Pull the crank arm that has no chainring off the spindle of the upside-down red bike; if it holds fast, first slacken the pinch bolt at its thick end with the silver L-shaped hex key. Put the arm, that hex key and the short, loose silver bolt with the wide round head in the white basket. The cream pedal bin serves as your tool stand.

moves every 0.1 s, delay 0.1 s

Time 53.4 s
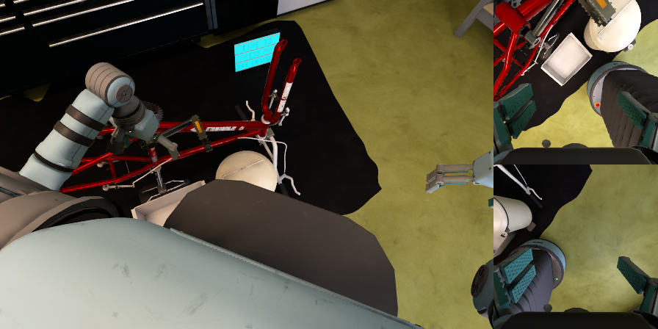C564 R614642301500600500593500465120e588603250 L435650334500600500594500465120e405604284

hold
R500501500 L500501500
R500505500e500506500 L500505500e500505500
R500511500e500512500 L500511500e500511500
R500517500e500518500 L500517500e499517500
R500521500e500521500 L500521500e500521500
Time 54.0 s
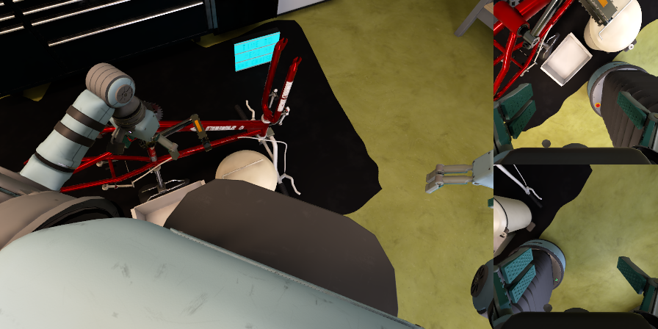C564 R614643301500600500594500465120e588604250 L435650334500600500594500465120e405606284

R500525500e499523499 L500525500e501523499
R500526500e499523499 L500526500e502524498
R500522500e500521499 L500522500e500521499
R500521500e500521500 L500521499e500521500
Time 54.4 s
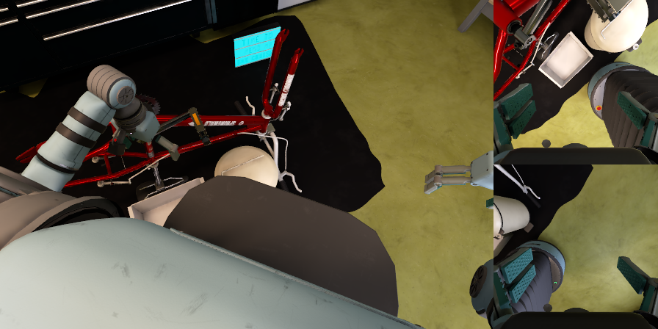C564 R614644301500600500593500465120e588603250 L435651334500600500594500465120e405605284

R500521500e500522500 L500521500e500521500
R500521500e500522500 L500521500e500522500
R500521500e500522500 L500521500e500521500
R500522500e500522500 L500522500e500522500
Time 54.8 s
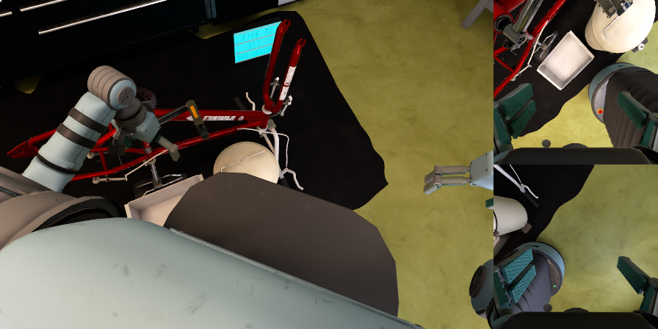C564 R614644301500600500594500465120e587603250 L435651334500600500594500465120e405605284

R500520500e500522500 L500520500e500521500
R500520500e500521500 L500520500e500521500
R500521500e500521500 L500521500e500521500
R500521499e500521500 L500521500e500521500
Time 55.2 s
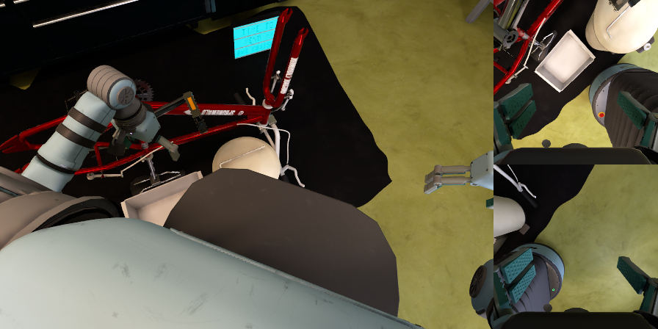C564 R614644301500600500594500465120e588605250 L435651334500600500594500465120e405606284

R500520499e500521500 L500520500e500521500
R500520500e500521500 L500520500e500521500
R500520500e500521500 L500520500e500521500
R500521500e500521500 L500521500e500521500
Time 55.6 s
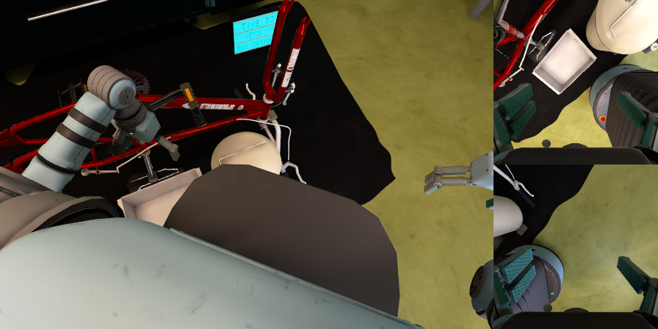C564 R614644301500600500594500465120e588605249 L435651334500600500594500465120e405606284

R500521500e500521500 L500521500e500521500
R500518500e501521501 L500518499e499520501
R500513500e501518501 L500513499e497517502
R500507500e501511501 L500507500e498510502
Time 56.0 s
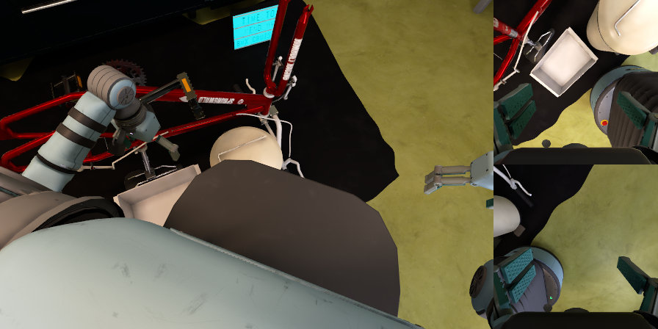C564 R614644301500600500594500465120e588603250 L435651334500600500594500465120e405605284

R500502500
hold
hold
hold
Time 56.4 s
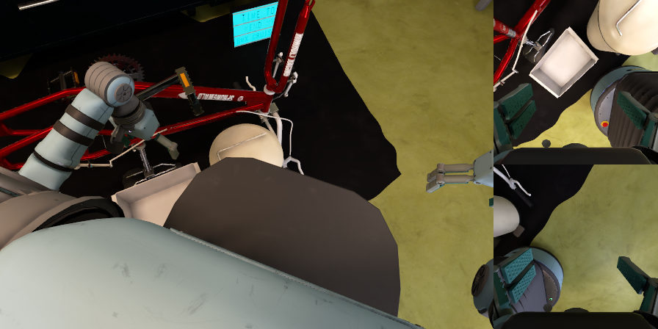C564 R614642301500600500594500465120e588603250 L435649334500600500594500465120e405604284

L496492509500506499493
L491482519499514499478
L485472529500521498500
L480467536501526496473
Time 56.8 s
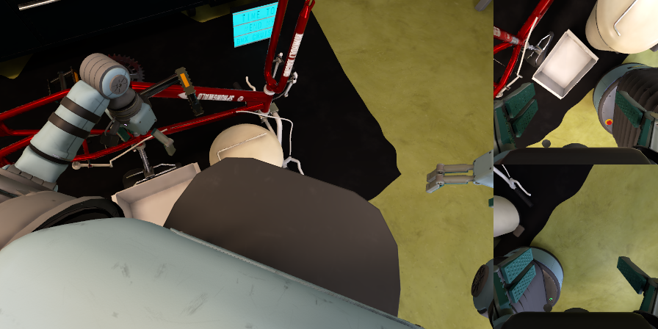C564 R614642301500600500594500465120e588603250 L433644340501600499588498452101e403599291

L477468539504528494500
L474473539507528493477
L472483538510527491500
L473493537512526490485
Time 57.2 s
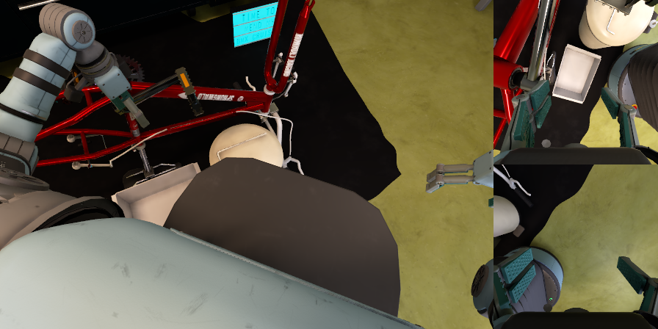C564 R614642301500600500594500465120e588603250 L424633354510600501565494424075e399590298

L477502530513520491500
L482506522512514493500
L490506512508507497500
hold
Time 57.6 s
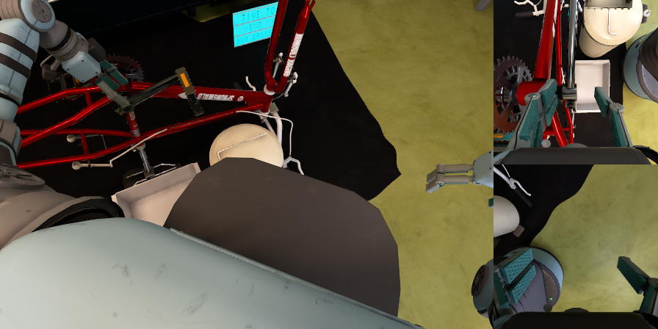C564 R614642301500600500594500465120e588603250 L415632366527596510537499407060e397584301

hold
hold
L504503502500499500497
L509506504
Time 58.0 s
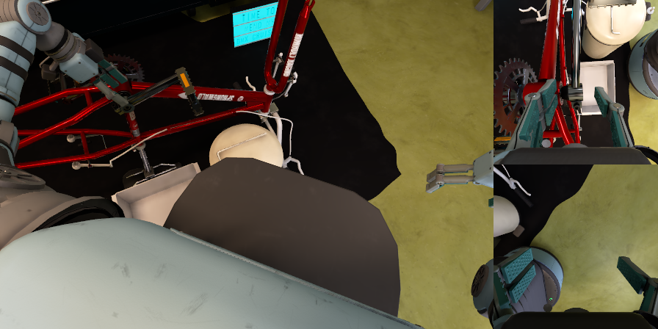C564 R614642301500600500594500465120e588603250 L414633368527596512536502407060e396584301

L516511506500500500495
L520514508500500501488
L520517508
L518521507500500500494
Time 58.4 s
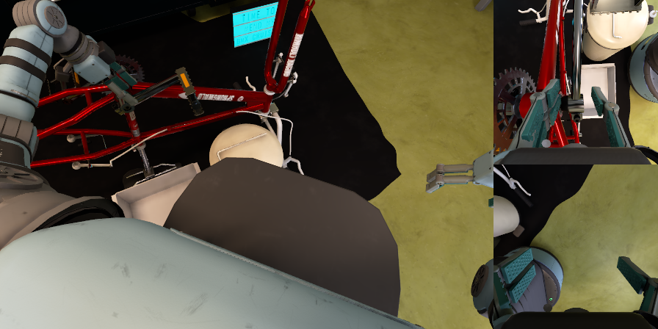C564 R614642301500600500594500465120e588603250 L420637371526596512536502407044e404590305

L513518506500500500500
L509512504
L504506501
hold
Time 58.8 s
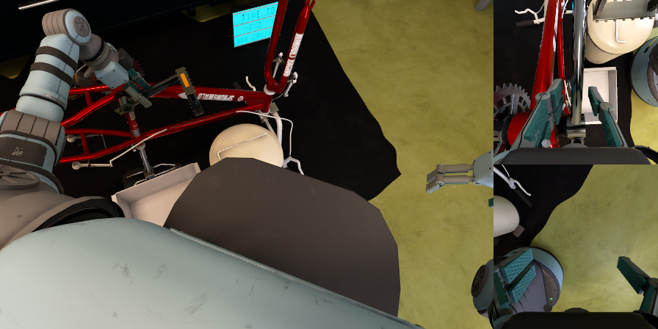C564 R614642301500600500594500465120e588603250 L426644372526596511536501407040e409593306

hold
L500500500500500500460
hold
hold
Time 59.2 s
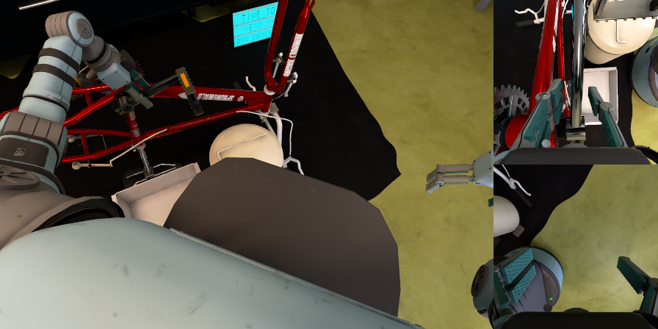C564 R614642301500600500594500465120e588603250 L426644372526596512536501407030e409593306

hold
hold
hold
hold
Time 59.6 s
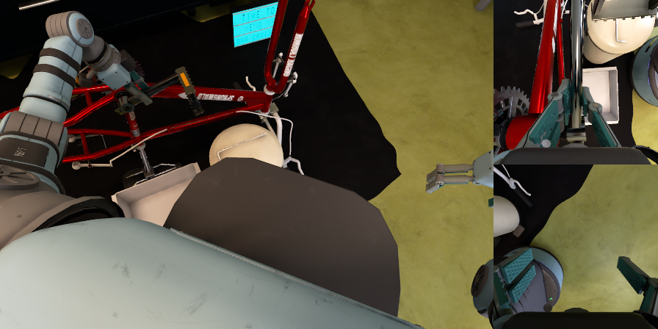C564 R614642301500600500594500465120e588603250 L426644372526596512535502406015e409593306

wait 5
L500500499
hold
L500500498
hold
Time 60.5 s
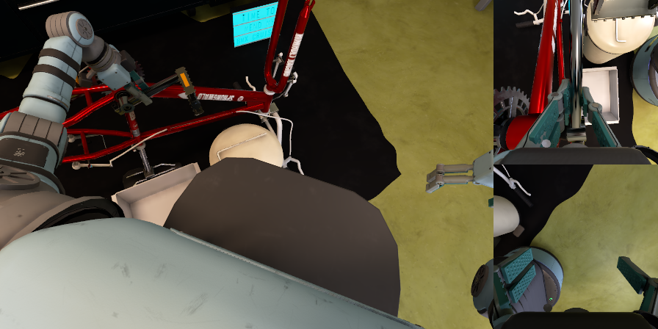C564 R614642301500600500594500465120e588603250 L426644372526596512535502406015e409593305

L501500497
hold
L500499500500500500500
L500499500500499500500
hold
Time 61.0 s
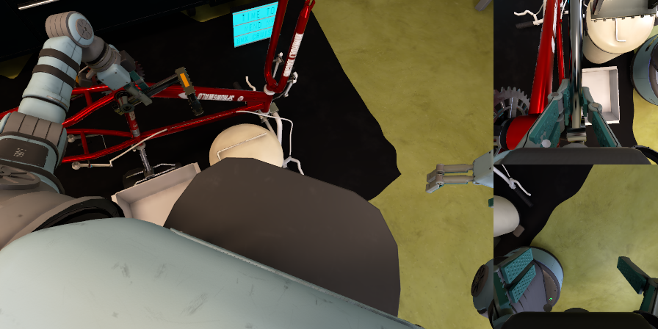C564 R614642301500600500594500465120e588603250 L426644372527596512534502406015e409593305

L500500499
hold
hold
L500499500500500500500
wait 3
L500500499500500500530
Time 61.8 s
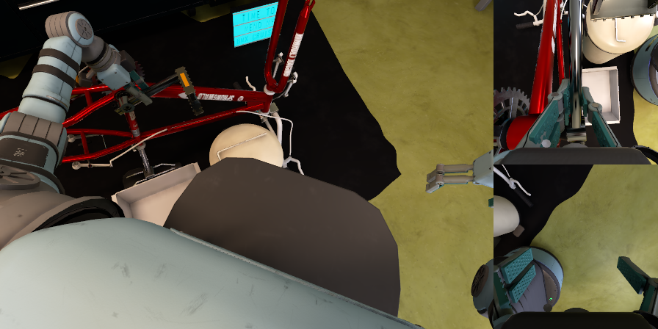C564 R614642301500600500594500465120e588603250 L426644372527596512534502406015e409593305

hold
hold
hold
hold
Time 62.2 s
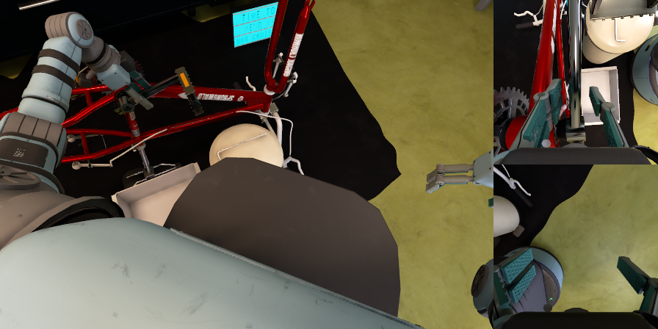C564 R614642301500600500594500465120e588603250 L426644372527596512534502406045e409593305

L498492499499498500500
L495481498499497500500
L492471496
L491465495
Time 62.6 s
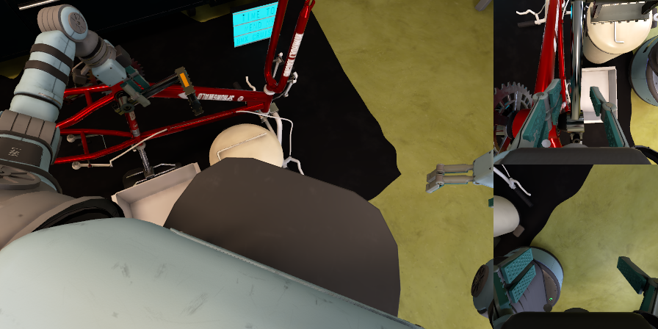C564 R614642301500600500594500465120e588603250 L424639372526596512536502407045e407592305

L499470490498500500500
L512484482496499500500
L527497471493498499500
L538502462491497499500
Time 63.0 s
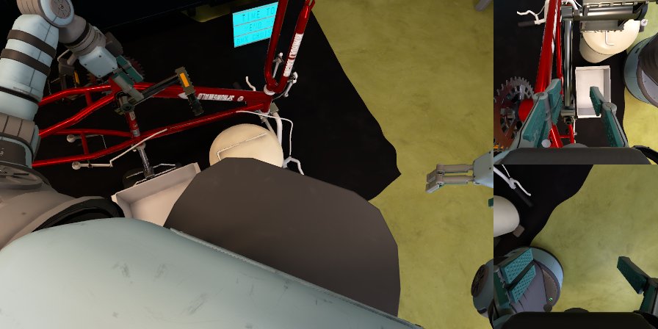C564 R614642301500600500594500465120e588603250 L428630364525596509538498408045e401589302

L543506458490496498500
L545510459490496497500
L548513460491496496500
L549516462491495495500
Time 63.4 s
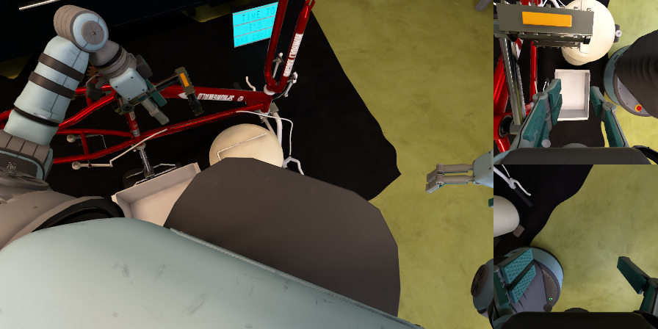C564 R614642301500600500594500465120e588603250 L447633347526596500544488411045e406598297

L552518467492494494500
L554518475493494493500
L557519484493494493500
L559521495493494493500
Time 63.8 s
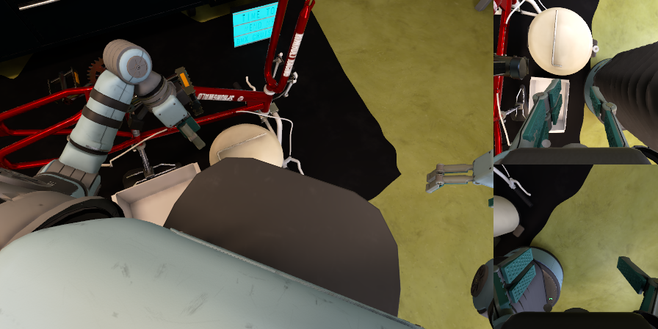C564 R614642301500600500594500465120e588603250 L469641336534594493551475418045e424612291

L556523507493495496500
L551525516494496499500
L543531525496498502500
L531538532498501505500
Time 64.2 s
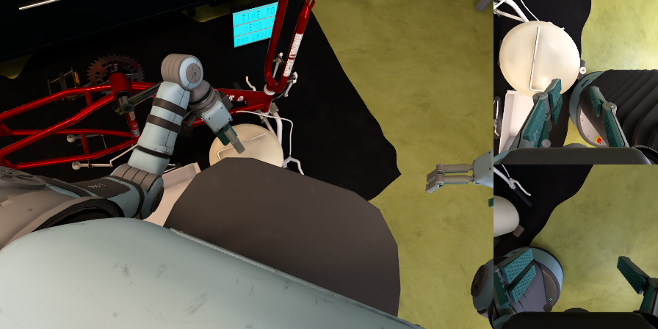C564 R614642301500600500594500465120e588603250 L489651340538591486554466423045e444615293

L517545536503504510500
L505549537509506515500
L496544533513508517500
L490536528515510517500
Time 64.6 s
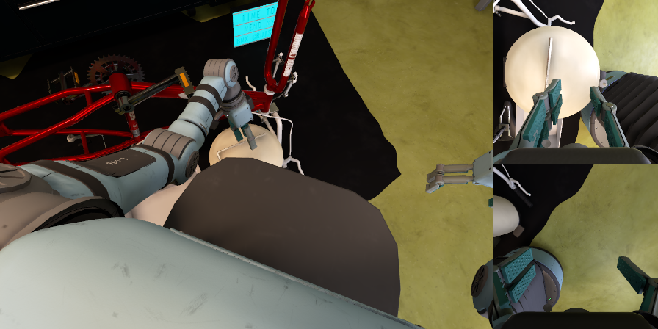C564 R614642301500600500594500465120e588603250 L495671354522596485552475418045e461605306

L489526522514510514500
L491517516512508509500
L494510511508504506500
hold
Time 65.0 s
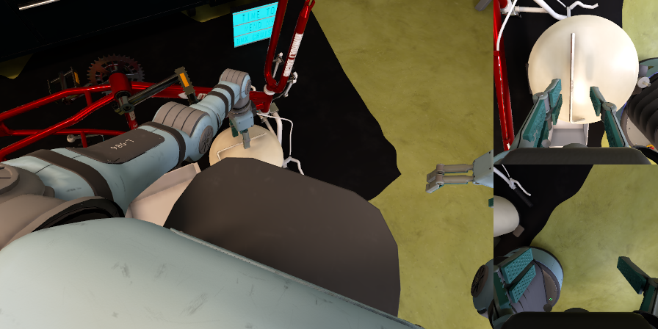C564 R614642301500600500594500465120e588603250 L491681362504600499543497410045e469595313

L499501503502500501500
hold
hold
hold
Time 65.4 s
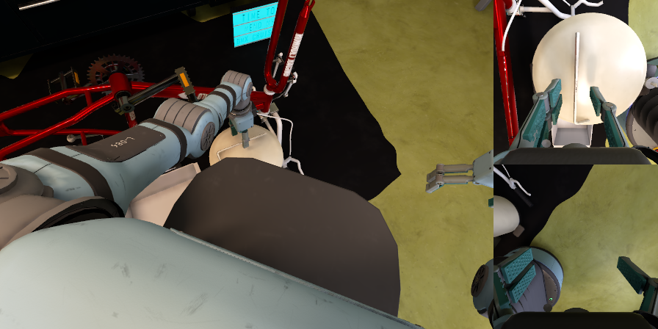C564 R614642301500600500594500465120e588603250 L491681363503600501543499410045e469595314

L500504498501500500496
L499509495501499500481
L493511493
L486510493500500500489
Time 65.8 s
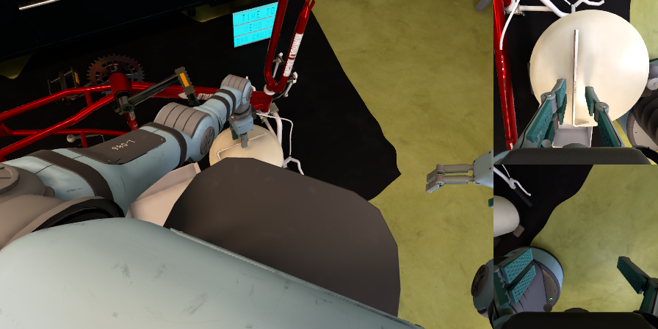C564 R614642301500600500594500465120e588603250 L491684361503600502544500410026e469596312

L483507497499501501500
L485504500
L492504502499501501500
L497505501
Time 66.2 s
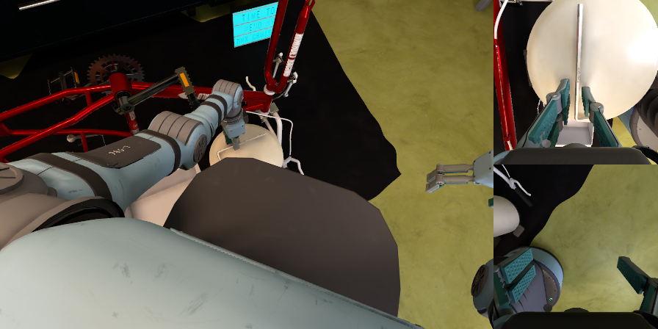C564 R614642301500600500594500465120e588603250 L485686360502600500543499410019e465600311

L499503500500500500500
hold
hold
L500500500500500500481
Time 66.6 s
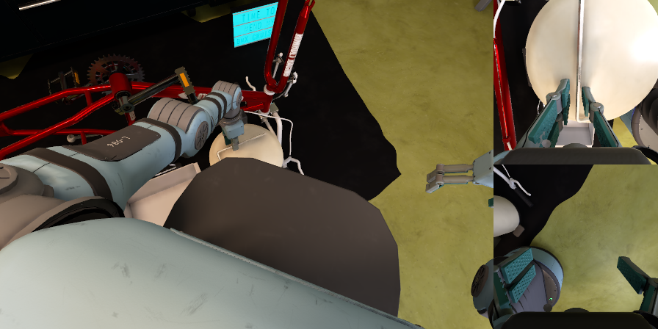C564 R614642301500600500594500465120e588603250 L484687361503600500542499409019e466595314

hold
hold
hold
hold
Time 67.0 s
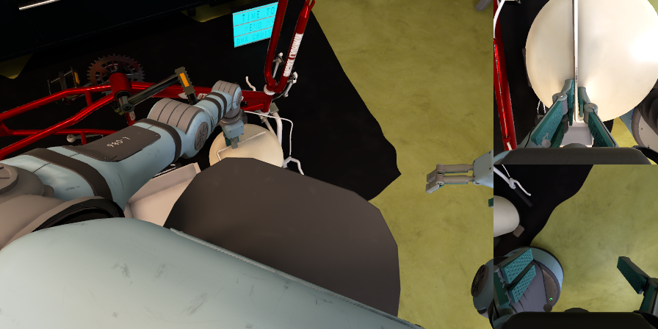C564 R614642301500600500594500465120e588603250 L484687360502600500542499409005e466596314

hold
L500495501
L499490502501500501500
L496492509507500504500
L491499518514500509500
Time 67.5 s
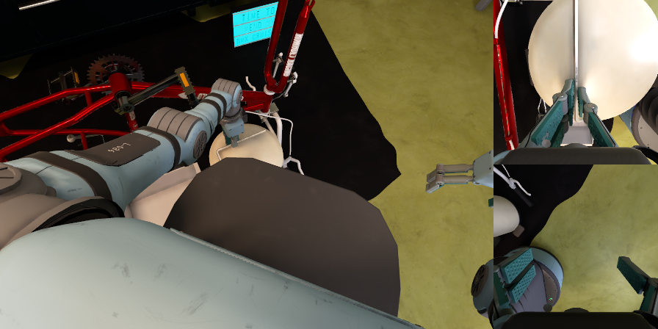C564 R614642301500600500594500465120e588603250 L484685361502600501542500409005e465599311

L486503529521500514500
L481505535528501516500
L475507533532504514500
L470510526533508511500
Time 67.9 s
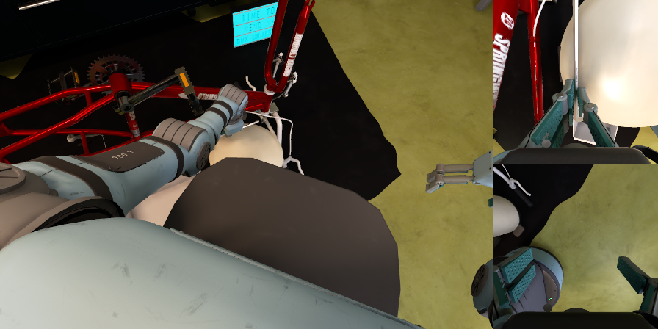C564 R614642301500600500594500465120e588603250 L478686372485595527540531414005e467602308

L461511516533511506500
L453508505532514502500
L447498492530514499500
L446485481526511498500
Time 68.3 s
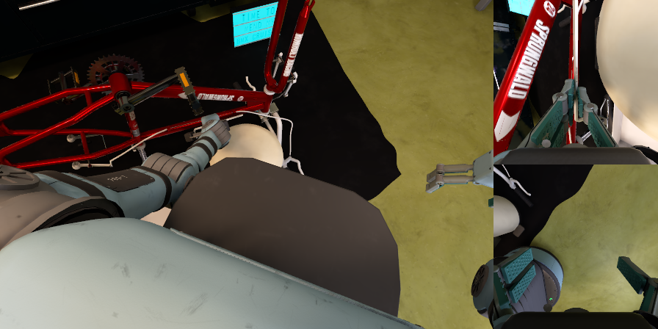C564 R614642301500600500594500465120e588603250 L462690380483571568524570433005e456613294

L450472472521505499500
L457462468517500499500
L463454466515495499500
L467450467513491499500
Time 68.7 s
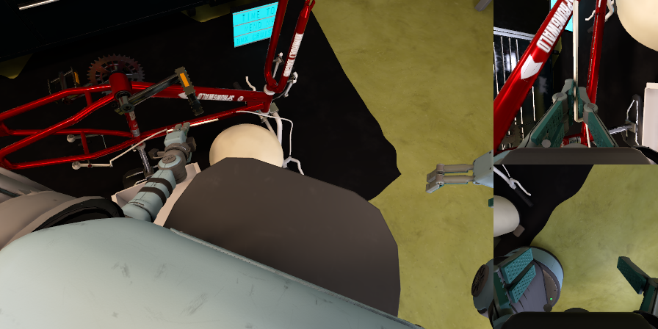C564 R614642301500600500593500465120e588603250 L442682369492549587521586454005e434621270

L470448471512489499500
L472445475511488499500
L473443483511487498500
L473443490511487498500
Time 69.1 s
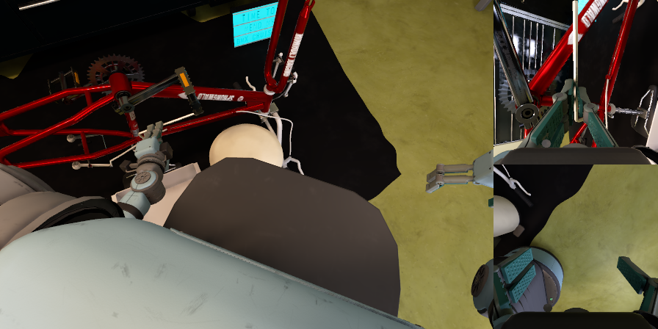C564 R614642301500600500594500465120e588603250 L427657355479535591530591472005e417615249

L477451497509489498500
L482461501507491499500
L490478502
hold
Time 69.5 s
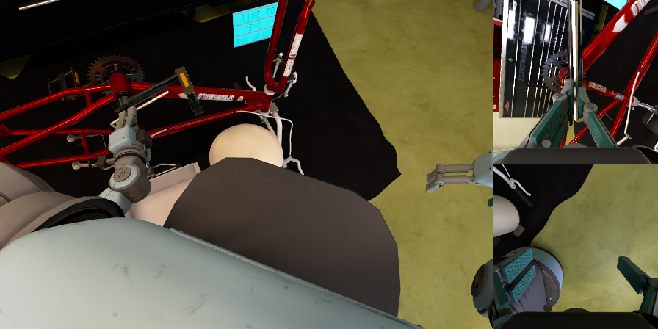C564 R614642301500600500594500465120e588603250 L419639354469527591536592485005e409611249

hold
hold
R500497500 L500497500
R500491500e500491500 L500490500e500491500
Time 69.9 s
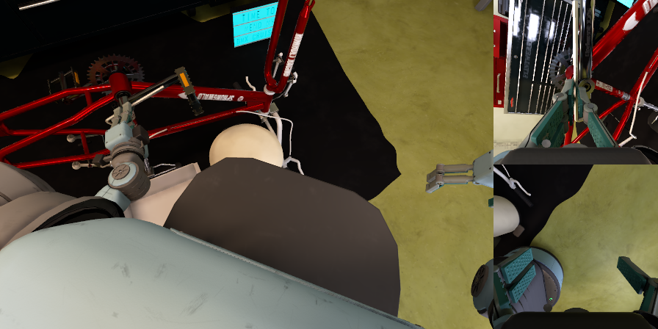C564 R614642301500600500594500465120e588603250 L418638354467526591536593487005e410612249

R500483500e500482500 L500483500e501483500
R500478500e500477500 L500478500e502478500
R500479500e500478500 L500479500e501479500
R500484500e500483500 L500484500e501483499
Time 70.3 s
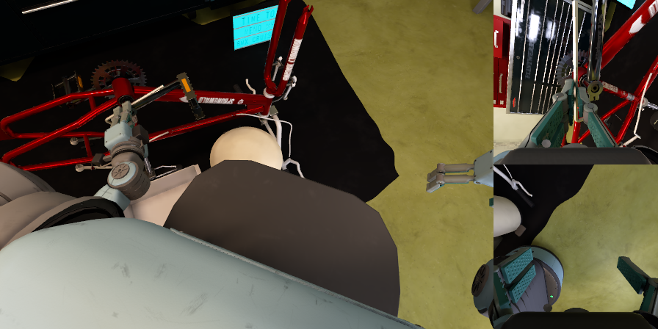C564 R614642301500600500594500465120e588603250 L418638354467526591535593487005e409611249

hold
hold
hold
hold
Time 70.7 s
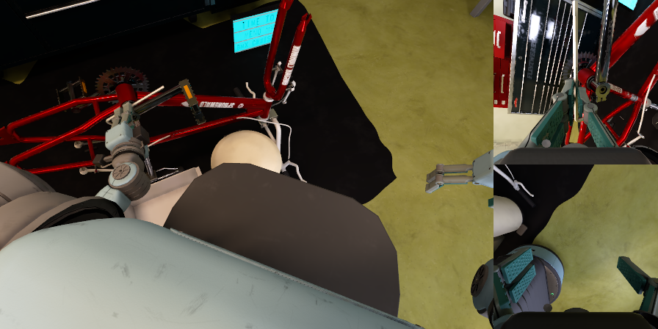C564 R614642301500600500594500465120e588603250 L419638354467526591536592487005e410612249

hold
L499499504499500499500
L499499510497501497500
L498498517495502496500
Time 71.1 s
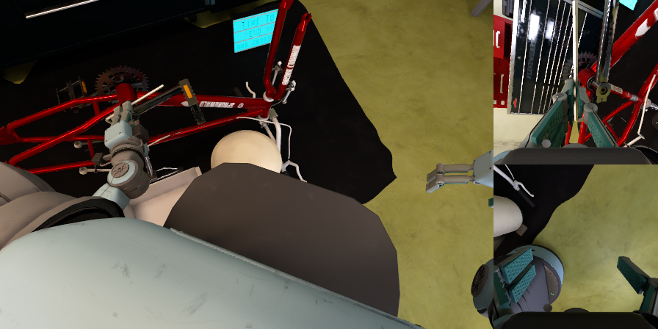C564 R614642301500600500594500465120e588603250 L418638355468527591536592486005e409611250

L497497521493503496500
L497498521493503496500
L498499517494503496500
L500501511496502497500
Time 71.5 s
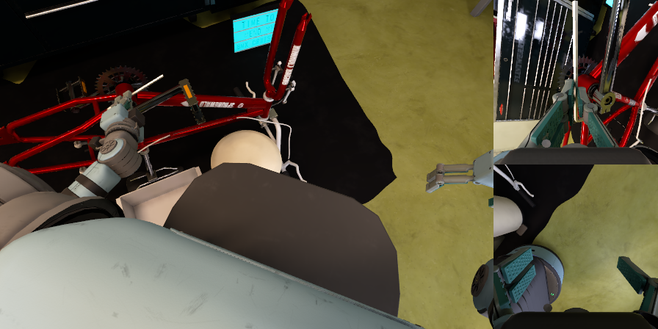C564 R614642301500600500594500465120e588603250 L417638364474538589542587475005e403608261

L502503505
hold
L500501500
hold
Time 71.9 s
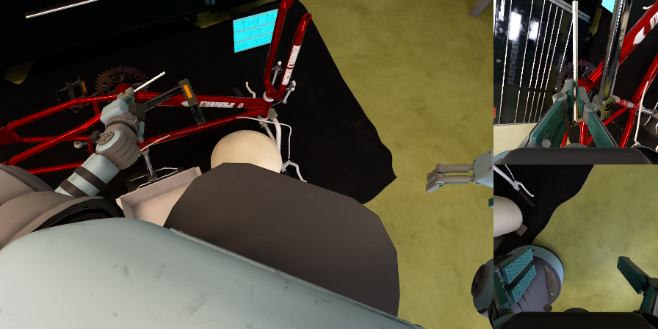C564 R614642301500600500594500465120e588603250 L418639366475539588542587473005e403608263

hold
L500502499499500500500
L501504500
hold
hold
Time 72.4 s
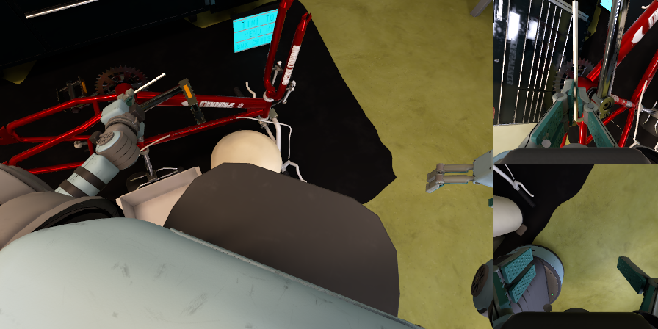C564 R614642301500600500594500465120e588603250 L418640366475540588542586473005e404609263

L500500499
hold
L500501500
hold
hold
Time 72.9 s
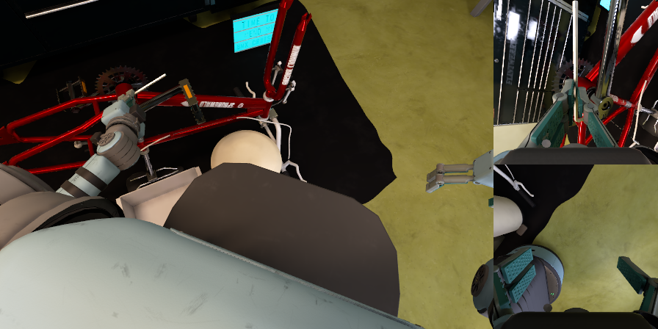C564 R614642301500600500594500465120e588603250 L418640366475540588542586473005e404609263

L500500501
hold
L501500500
L501501499
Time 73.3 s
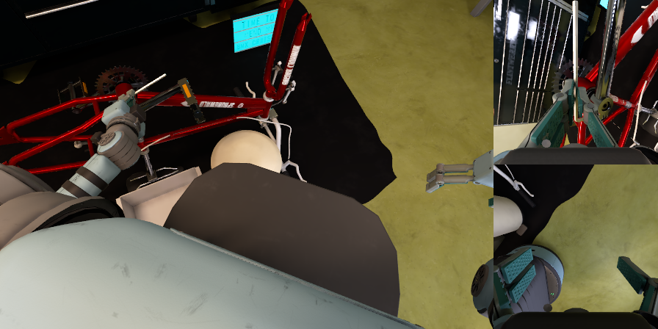C564 R614642301500600500594500465120e588603250 L418640366475540588542586473005e404609263

hold
L499501499
hold
L500501500
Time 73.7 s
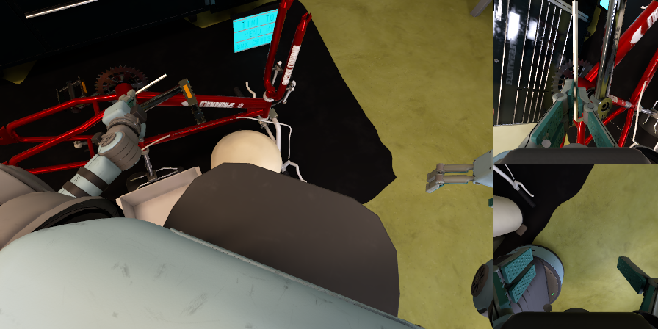C564 R614642301500600500594500465120e588603250 L418641366475540588543586473005e404609262

hold
L500501500
L500501500
hold
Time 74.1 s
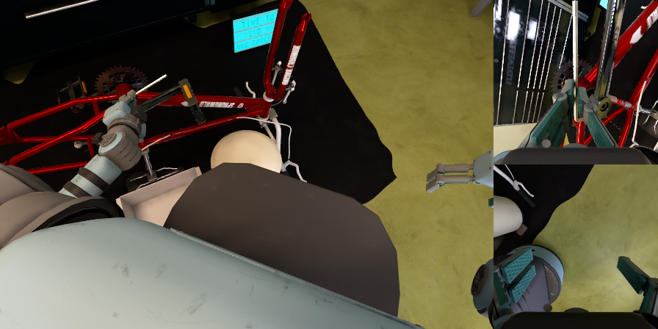C564 R614642301500600500594500465120e588603250 L418641366475540588542586473005e405609263

hold
hold
L500500500499500500524
hold
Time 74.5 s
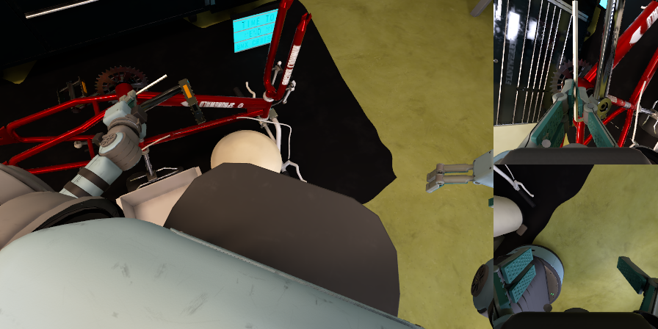C564 R614642301500600500594500465120e588603250 L418641366475540588542586473005e405609263

L500500500500500500500
hold
hold
hold
L502497494500500500510
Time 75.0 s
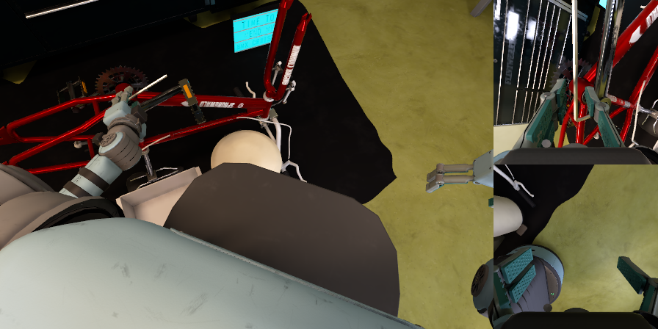C564 R614642301500600500594500465120e588603250 L418641366475541588542586472030e405609263

L505492484
L505491485498498497526
L502494496494495491500
L500498508488491484521
